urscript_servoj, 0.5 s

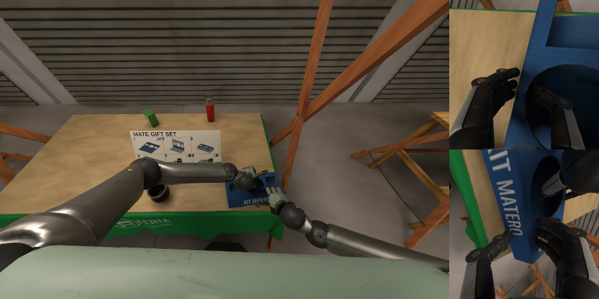R joints 5 58 -65 127 18 -61 56, 398 -207 51, 58 4 -81, 81 8 59, 42, tips 0 -29 145, 23 30 146, 0 31 146, -23 28 146. L joints 53 9 -97 85 -27 -52 144, 518 -133 23, 52 -29 -80, -84 -32 -43, 13, tips 0 11 143, 23 -16 146, 0 -19 146, -23 -23 146. Torso joints 804. Base. Head 2 52. Camera 128 1 759, 61 2 -79, 3 -100 0
servoj([0.0892, 1.0181, -1.1420, 2.2250, 0.3206, -1.0667, 0.9803]) # right
rq_move(170) # right
set_thumb([0.000, -0.029, 0.145]) # right
set_index([0.023, 0.030, 0.146]) # right
set_middle([0.000, 0.031, 0.146]) # right
set_ring([-0.023, 0.028, 0.146]) # right
servoj([0.9260, 0.1604, -1.6892, 1.4751, -0.4671, -0.9144, 2.5056]) # left
rq_move(229) # left
set_thumb([0.000, 0.011, 0.143]) # left
set_index([0.023, -0.016, 0.146]) # left
set_middle([0.000, -0.019, 0.146]) # left
set_ring([-0.023, -0.023, 0.146]) # left
set_torso([0.804])
set_base([0.000, 0.000, 0.0000])
set_head([0.0332, 0.9077])

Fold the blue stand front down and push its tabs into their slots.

servoj([0.0903, 1.0169, -1.1358, 2.2208, 0.3049, -1.0653, 0.9922]) # right
rq_move(168) # right
set_ring([-0.023, 0.029, 0.146]) # right
servoj([0.9063, 0.1585, -1.6421, 1.4279, -0.5162, -0.8549, 2.5047]) # left
rq_move(199) # left
set_thumb([0.000, 0.028, 0.147]) # left
set_index([0.023, -0.018, 0.147]) # left
set_middle([0.000, -0.018, 0.147]) # left
set_ring([-0.023, -0.019, 0.147]) # left
set_base([0.000, 0.000, 0.0003])
